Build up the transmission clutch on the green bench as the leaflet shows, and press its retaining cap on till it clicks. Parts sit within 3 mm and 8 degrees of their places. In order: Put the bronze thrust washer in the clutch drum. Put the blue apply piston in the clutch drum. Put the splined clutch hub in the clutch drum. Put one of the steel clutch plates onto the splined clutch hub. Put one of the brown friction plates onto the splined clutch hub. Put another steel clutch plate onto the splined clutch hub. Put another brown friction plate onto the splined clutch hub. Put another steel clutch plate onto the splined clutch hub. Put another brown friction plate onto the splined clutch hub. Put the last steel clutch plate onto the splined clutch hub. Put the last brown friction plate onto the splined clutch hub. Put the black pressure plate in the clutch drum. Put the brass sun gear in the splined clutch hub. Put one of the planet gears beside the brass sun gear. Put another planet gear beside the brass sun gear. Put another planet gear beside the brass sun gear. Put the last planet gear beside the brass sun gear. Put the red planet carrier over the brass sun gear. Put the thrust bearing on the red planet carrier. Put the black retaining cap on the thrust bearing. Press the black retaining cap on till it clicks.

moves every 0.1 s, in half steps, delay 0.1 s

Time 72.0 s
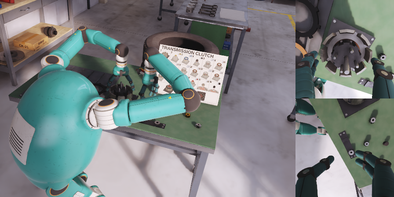C534 R516692532500600500562500578052t500465645i512534646m488535647e554649469 L477712579499600501600501507126t500575646i512426647m488426647e419654625

R499500478 L502470501
R500500462 L500446500
R499500453 L498430499500506500500
R499500460 L498432505500524500500
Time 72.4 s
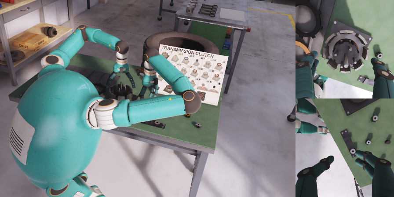C534 R516692527500600500562500578052t500465645i512534646m488535647e553648462 L477703580499600501600501507126t500575645i512426647m488426647e418650624

R499500473 L496446514498544499500
L491464524498554499500
L489480530499554497500e473498507
R500500500 L491492524501540498500
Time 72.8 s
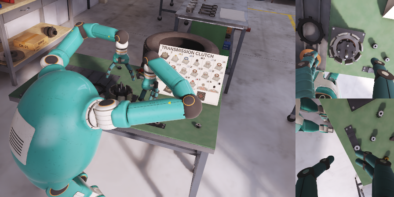C534 R516692522500600500562500578052t500465645i512534646m488535647e553648458 L476693583499600500597501475126t500575645i512426647m488426647e414648625

L494496517500524500500
L497498507500510500500
hold
hold
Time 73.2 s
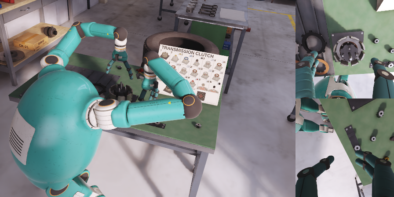C534 R516692522500600500562500578052t500465645i512534646m488535647e553648458 L475692586500600500592500460126t500575645i512426647m488426647e412648625

B500500501
B498497508
B493491520
L501500498 B488483535
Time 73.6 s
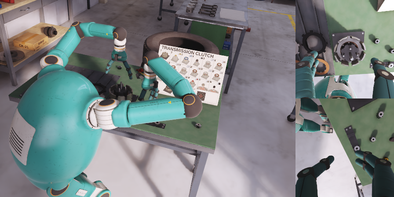C534 R515692523500600500560500580052t500465645i512534646m488535647e554648460 L472693586500600500593500463126t500575645i512426647m488426647e409648623

B485477549
B482472560
B480469567
B478467572
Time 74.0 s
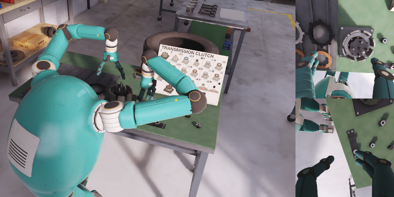C534 R512692525500600500546500589052t500465645i512534646m488535647e561648470 L459692580500600500598500479126t500575645i512426647m488426647e390648606

B478466573
B479466572
B481469567
B483473558
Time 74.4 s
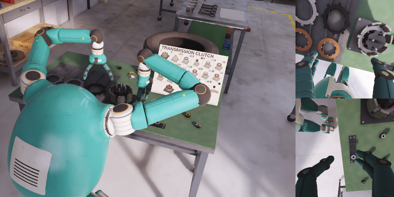C534 R507692526500600500526500597052t500465645i512534646m488535647e567648483 L444692569500600500600500500126t500575645i512426647m488426647e371648580

B485479547
B489485535
B494491521
hold
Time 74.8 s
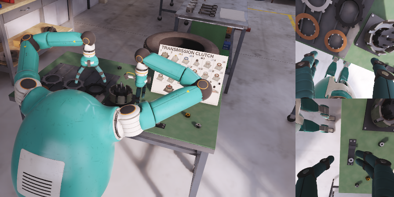C534 R505692527500600500515500599052t500465645i512534646m488535647e569648491 L437692562500600500599500511126t500575645i512426647m488426647e364648566

hold
hold
hold
hold
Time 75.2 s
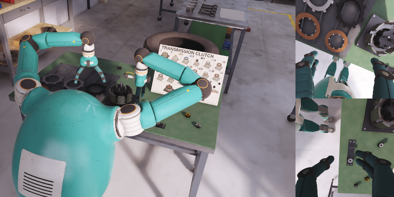C534 R504692528500600500515500599052t500465645i512534646m488535647e569648491 L437692563500600500599500511126t500575645i512426647m488426647e364648566

hold
hold
hold
L490514502
L480530504
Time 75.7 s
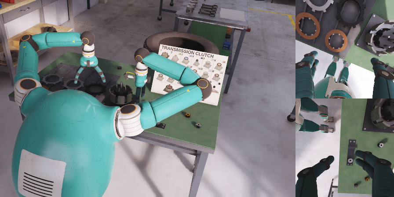C534 R505692527500600500515500599052t500465645i512534646m488535647e569648491 L437693563500600500599500511126t500575645i512426647m488426647e363649566

L465554510
L451572515
L449582514
L460578510
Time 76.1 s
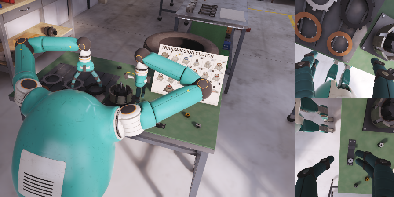C534 R505692527500600500515500599052t500465645i512534646m488535647e569648491 L429705565500600500599500511126t500575645i512426647m488426647e353656564

L475560506
L490538502
L498518499
hold
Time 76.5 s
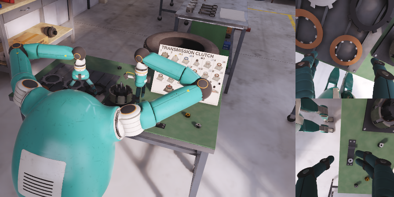C534 R505692527500600500515500599052t500465645i512534646m488535647e569648491 L424716566500600499599500511126t500575645i512426647m488426647e349660563

L500500500
hold
L500502500
L500510500
L503524499
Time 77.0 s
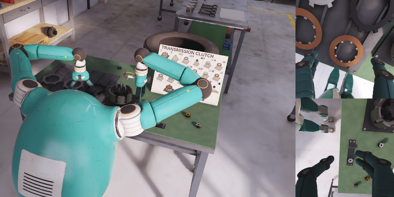C534 R505692527500600500515500599052t500465645i512534646m488535647e569648491 L424717566500600500599500511126t500575645i512426647m488426647e349660563

L503540497e503514503
L503552497502500501500e506518505
L503548499
L503536499500500500500
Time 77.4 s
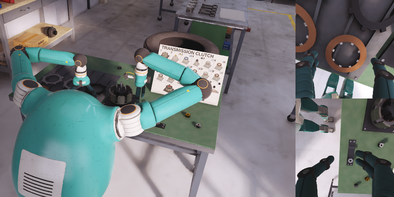C534 R505692527500600500515500599052t500465645i512534646m488535647e569648491 L425727566499600500599501511126t500575645i512426647m488426647e351664564

L500524500
L500516500
L500508500
hold
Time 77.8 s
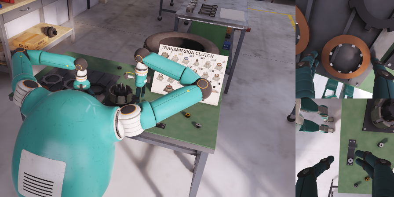C534 R505692527500600500515500599052t500465645i512534646m488535647e569648491 L425731566499600500599501511126t500575645i512425646m488425647e351666564

Li500501500
hold
Lt500496500i500505500m500505500
L500502500t500495500i500506500
Lt500495500m500505500
Lt500495500i500506500m500506500
Lt500495500i500507500m500506500
Li500507501m500506501
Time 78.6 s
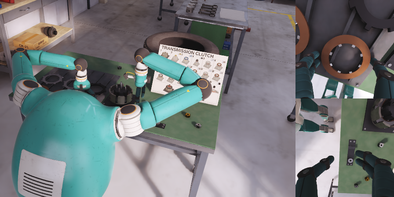C534 R505692527500600500515500599052t500465645i512534646m488535647e569648491 L425731566499600500599501511122t500570645i512431646m488431646e351666564

Lt500496501i500507501m500507501
Lt500496501i500507501m500507501
Li500507501
Lt500496500i500503500m500506500
Lt500501500m500506500
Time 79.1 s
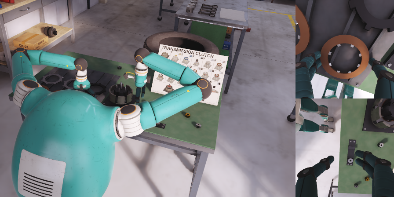C534 R505692527500600500515500599052t500465645i512534646m488535647e569648491 L425731566499600500599501511113t500567645i512436646m488437646e351666564

Li500501501m500502501
Lt500494502i500507502m500505502
Lt500487502i500511502m500508502
L500500500t500483503i500514502m500512502
L500486500m500513502
L504468500t500485502i500514502m500513502
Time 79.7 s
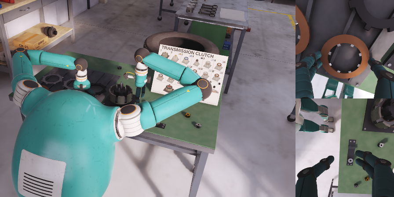C534 R505692527500600500515500599052t500465645i512534646m488535647e569648491 L425730566499600500599501511111t500565646i512437646m488438647e351666564

L521442497
L541424492
L567426489
L585438486e583470525
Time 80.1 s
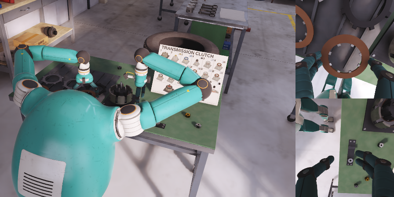C534 R505692527500600500515500599052t500465645i512534646m488535647e569648491 L431717565500600500599500511110t500565646i512438646m488438647e355662565

L593442490
L593440499
L592442511
L589440526
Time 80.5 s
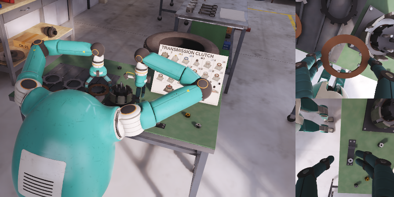C534 R505692527500600500515500599052t500465645i512534646m488535647e569648491 L453703564499600500599501511110t500565646i512438646m488438647e380654570

L583442540499500497500
L578450551
L573474557
L566504557
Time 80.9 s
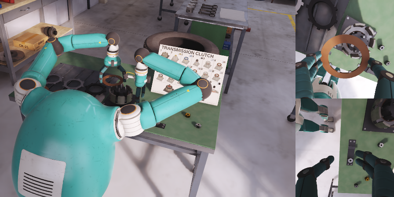C534 R505692527500600500515500599052t500465645i512534646m488535647e569648491 L471693574500600499599500511110t500565646i512438646m488438647e398650569

L547542541
L525568522
L507566508
L501542503
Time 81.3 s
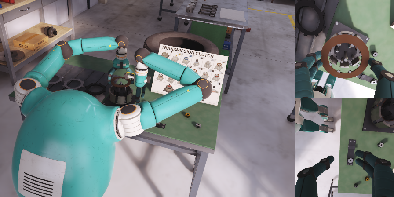C534 R505692528500600500515500599052t500465645i512534646m488535647e569648491 L477704580500600499599500511110t500565646i512438646m488438647e404656569

L500520500
hold
hold
hold
L501510498502502501500
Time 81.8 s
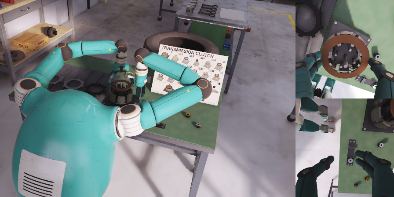C534 R505692527500600500515500599052t500465645i512534646m488535647e569648491 L477706580500600500599500511110t500565646i512438646m488438647e404657569

L502522496
L502526496501502503500
L501524498
L500514500
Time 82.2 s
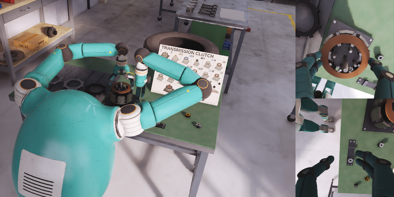C534 R505692527500600500515500599052t500465645i512534646m488535647e569648491 L478711579499600501600501510110t500565646i512438646m488438647e404659569

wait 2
Lt500492502i500507501m500506501
Lt500499500i500500501m500500501
Lt500502500i500498500m500498500
Lt500503500i500497500m500497500
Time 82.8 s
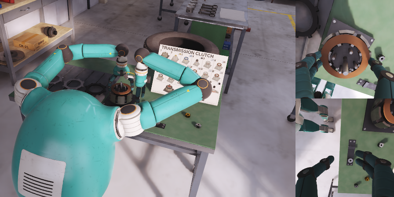C534 R505692527500600500515500599052t500465645i512534646m488535647e569648491 L478712580499600501600501510113t500566645i512436646m488437647e404660569

Lt500504500i500497500m500497500
Lt500507500i500492500m500492500
Lt500507500i500491500m500491500
Lt500504500
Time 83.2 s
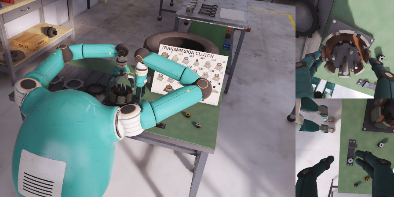C534 R505692527500600500515500599052t500465645i512534646m488535647e569648491 L478712580499600501600501510125t500573645i512430646m488431647e404660569

hold
hold
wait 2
L500484500
L500464500
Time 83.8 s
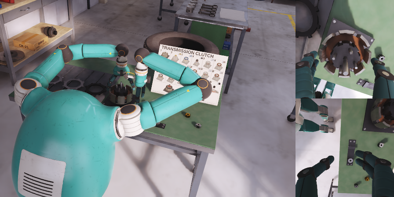C534 R505692527500600500515500599052t500465645i512534646m488535647e569648491 L478712580499600501600501510126t500575645i512425646m488426647e404659569

L499440502
L492426503
L471438511
L446464522
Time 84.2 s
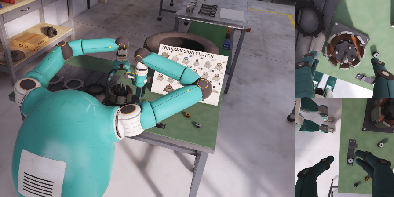C534 R505692527500600500515500599052t500465645i512534646m488535647e569648491 L476698580499600501599501510126t500575645i512426646m488426647e403652568

L423492533
L410512538
L402522541e407510506
L399522542500500500500e410506500
